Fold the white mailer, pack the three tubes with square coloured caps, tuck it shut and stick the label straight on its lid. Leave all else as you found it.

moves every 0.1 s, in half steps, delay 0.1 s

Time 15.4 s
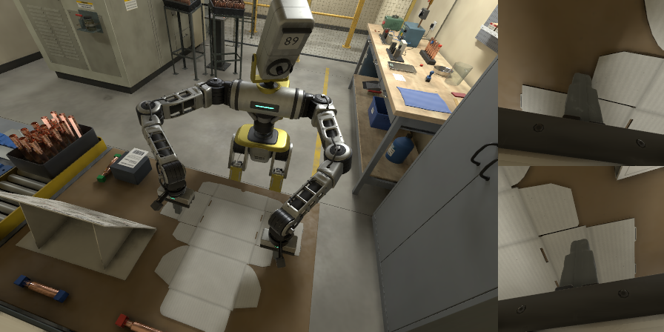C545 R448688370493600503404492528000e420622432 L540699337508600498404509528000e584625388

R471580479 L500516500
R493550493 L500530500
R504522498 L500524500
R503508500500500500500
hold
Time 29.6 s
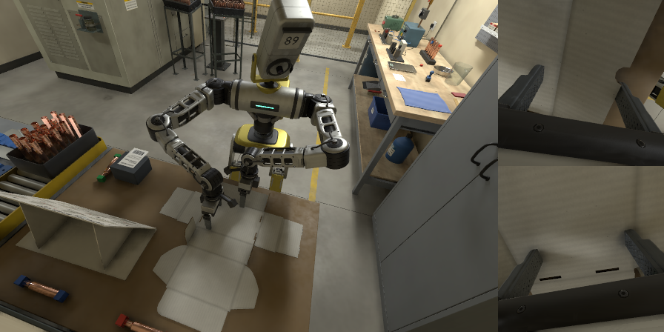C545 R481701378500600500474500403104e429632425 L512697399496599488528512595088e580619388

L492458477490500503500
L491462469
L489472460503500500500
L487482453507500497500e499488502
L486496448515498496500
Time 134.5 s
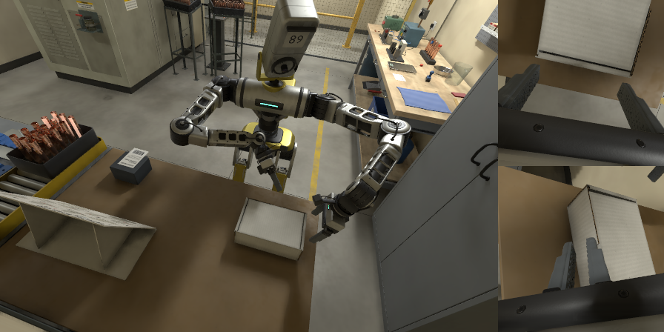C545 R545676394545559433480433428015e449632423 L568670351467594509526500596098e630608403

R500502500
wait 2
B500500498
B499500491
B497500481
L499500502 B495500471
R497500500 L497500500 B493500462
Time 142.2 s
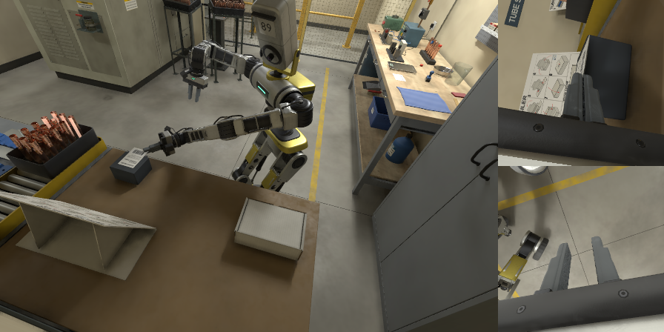C545 R442652516481598492408485536027e454616591 L394682448416503445503600501000e491642444

L508424506e494458464
L504448501
L501482498
L500500500
hold
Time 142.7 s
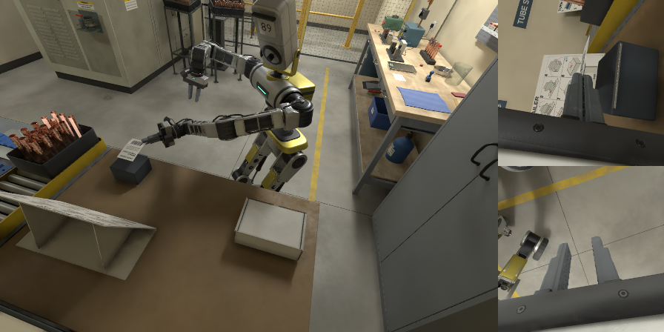C545 R442652516481598491408485536027e454616591 L396670449416504445503600502000e490636436

hold
hold
L523488499500516500500
L547476499501530498500
L561468494500536497500
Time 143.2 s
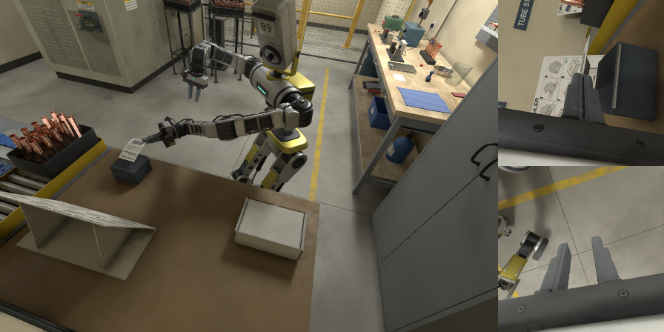C545 R442652516481598491408485536027e454616591 L398669450414504449503600501000e491634433

L571464497501544496500e543432388
Re500498500 L584458496501552496500e561424384
L592454495501556496500
L591454497501556496500
L563470501500538497500
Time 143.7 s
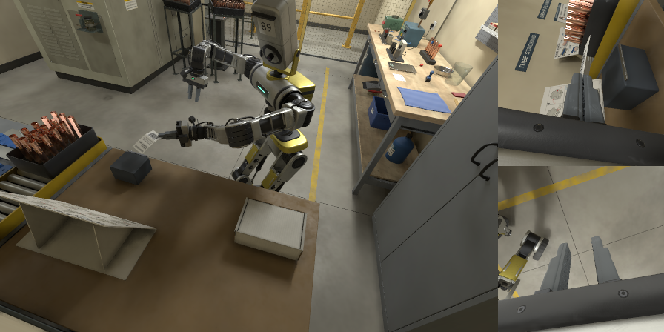C545 R442652516481598491408485536027e454615591 L418658449401507490507600500000e505616402

L526488501
hold
hold
hold
B500500504
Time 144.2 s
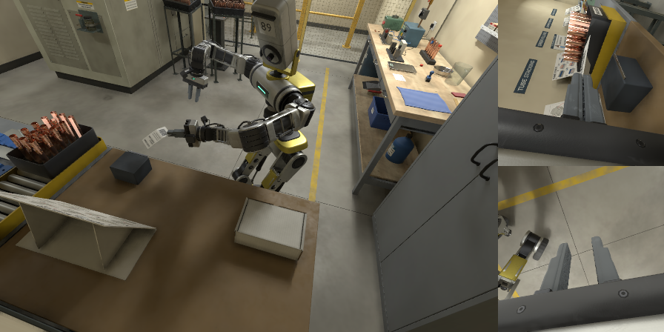C545 R442652516481598491408485536027e454615591 L426655449401509506508600498000e514612393

B501500511
B502500520
B503500529
L501500498 B504500538
R500500497 B505500546
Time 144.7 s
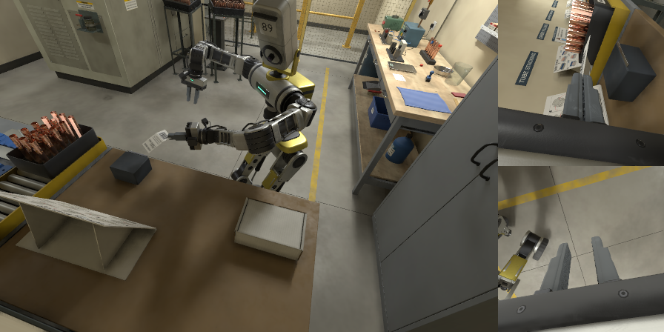C545 R441652509482598490406485530027e449615585 L429654441400508501508600499000e520612391

B505500553
L501500498 B506501560
L501500498 B507501566
B507500571
B507500575
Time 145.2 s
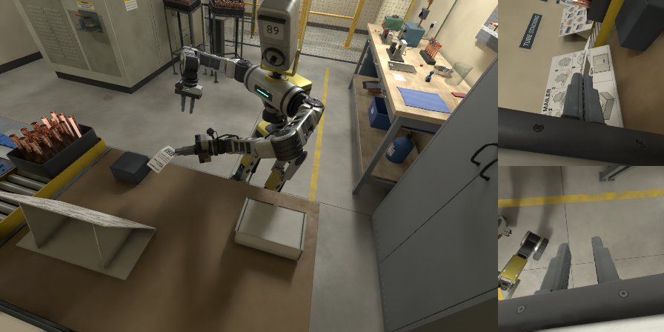C545 R440652484484598487402485510027e432615560 L443654415402508480509600500000e542612385

B507501578
L501500498 B508501580
R501500498 B508501581
B508500581
B508500580
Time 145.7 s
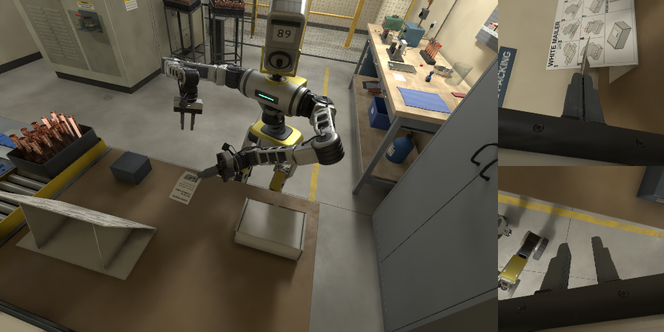C545 R446652454488598483402485484027e417615520 L467655388411508455508600503000e574612386

B508500578
B507501575
B507501570
B506501565
B506500559
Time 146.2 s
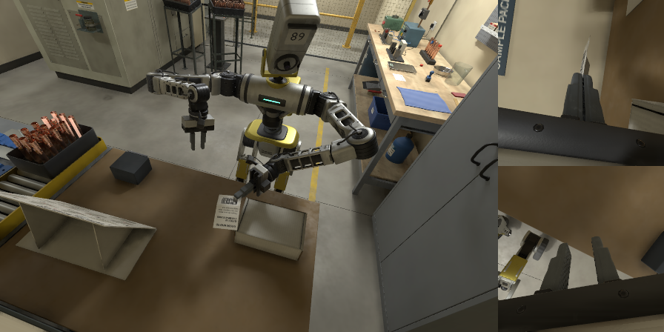C545 R464652420494598480413485454027e415615479 L505655365430508429507600505000e604612395

B505500553
R499500502 L497500500 B504500545
B504500537
B503500528
B502500519
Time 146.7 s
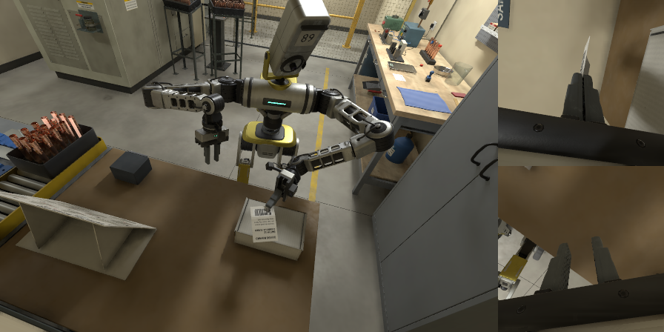C545 R478652405498598480422485439027e420615452 L528655358444508418506600506000e621612406

L499500502 B501500510
R497500500 L497498500
R497500500 L497500500
hold
hold
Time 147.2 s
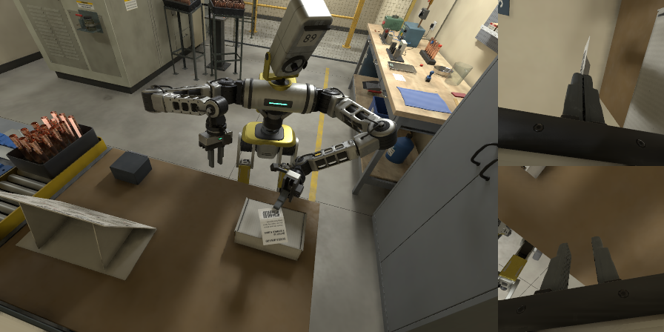C545 R482652401499598479425485435027e422615447 L534654356448508415506600506000e624612408

hold
hold
R534506463504488501500 L523520534503524500500e566530528
R567512427508474503472 L545540567504546498500e618550558
R580516420509472504500 L558548576503550500500e622548573
R571514425508474503500 L548542574503548500500
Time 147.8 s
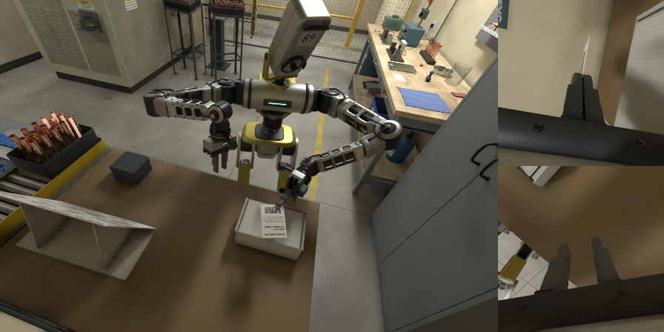C545 R486653396500598481429487430027e428615438 L537657361439510422507600507000e637617414

R568514423508472503500 L532534555504536498500e574548568
R575516416508470503500 L520518524e538534540
R580516412508470503500 L506506505501504498500
R579516414508470503500
R576516419508472503500 L499500502
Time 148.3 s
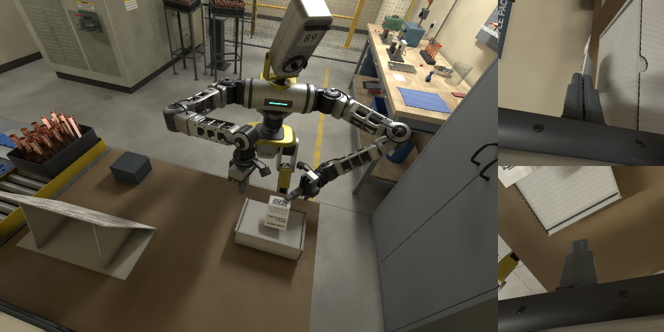C545 R509657372500600491453492412000e451615418 L547665374419512443510599507000e652626427

R568514426506474502500
R559512434506476502500
R536508460
hold
R500498497497498500500
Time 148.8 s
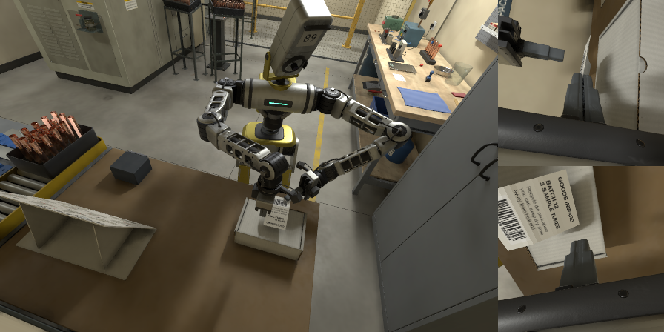C545 R525661355499600498473498404000e479616410 L546665374419512443510599507000e652626427

hold
hold
R520522492 L482526487
R539542486 L468550477500502500500
R550552482 L476552482
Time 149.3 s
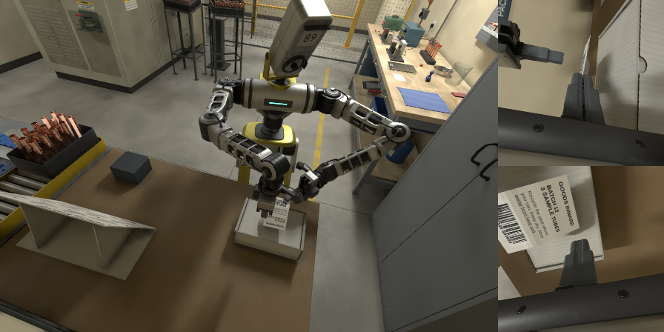C545 R527662354499600497474497404000e481616410 L545667374419512443510599507000e650627425

R546550484 L494538495
R530556492 L502528504
R510562497 L503522502
R498552499498502499500 L500512500e495502496
R500534500
